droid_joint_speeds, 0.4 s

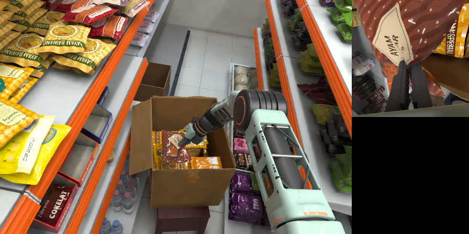R joints 79 83 3 59 43 51 -39, 299 -606 641, 54 19 -82, -77 -27 -57, 4. Torso joints 131. Camera 279 101 1543, 5 -70 -71, -98 -16 9

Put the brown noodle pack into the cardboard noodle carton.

[0.02, 0.43, -0.03, -0.53, -0.04, 0.11, 0.04, 0.94, 0.000]
